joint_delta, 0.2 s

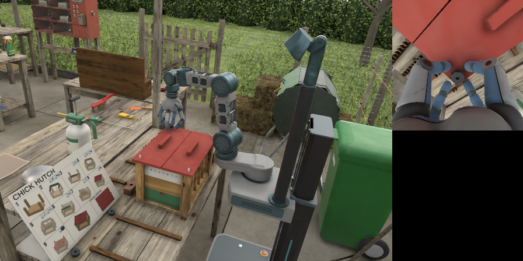R joints -9 23 4 100 0 76 -18, 553 -54 260, 0 0 -100, 100 8 0, 49, tips 0 -34 157, 35 0 157, 0 34 157, -34 0 157. Torso joints 584. Base. Camera 6 1245 950, 26 -85 -45, -94 -33 8

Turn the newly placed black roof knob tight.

R532451493508504499246499t500500499i500500500m500500500r500500500
